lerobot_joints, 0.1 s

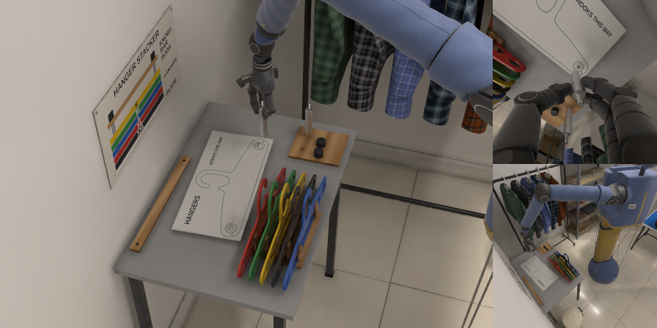R joints -29 107 -82 80 23 24 -148, 27 -1054 946, 0 0 -100, -33 -94 0, 11, tips 0 -16 176, 15 19 178, -15 17 178. Torso joints 925. Base. Camera 1211 302 2504, -45 -55 -71, -75 66 -3
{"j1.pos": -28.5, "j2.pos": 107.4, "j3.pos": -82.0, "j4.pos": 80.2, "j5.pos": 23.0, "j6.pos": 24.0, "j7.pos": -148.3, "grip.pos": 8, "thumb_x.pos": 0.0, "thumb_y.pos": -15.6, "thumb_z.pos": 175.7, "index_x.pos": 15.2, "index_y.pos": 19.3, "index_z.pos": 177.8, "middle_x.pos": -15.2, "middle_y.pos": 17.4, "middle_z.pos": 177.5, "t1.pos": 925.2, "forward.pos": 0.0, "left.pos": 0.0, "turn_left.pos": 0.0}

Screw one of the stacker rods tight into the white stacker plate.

{"j1.pos": -31.7, "j2.pos": 106.6, "j3.pos": -78.9, "j4.pos": 77.5, "j5.pos": 23.2, "j6.pos": 25.3, "j7.pos": -159.9, "grip.pos": 0, "thumb_x.pos": 0.0, "thumb_y.pos": 9.9, "thumb_z.pos": 162.9, "index_x.pos": 15.2, "index_y.pos": -2.7, "index_z.pos": 168.9, "middle_x.pos": -15.2, "middle_y.pos": -1.5, "middle_z.pos": 169.6, "t1.pos": 925.2, "forward.pos": 0.0, "left.pos": 0.2, "turn_left.pos": 0.0}
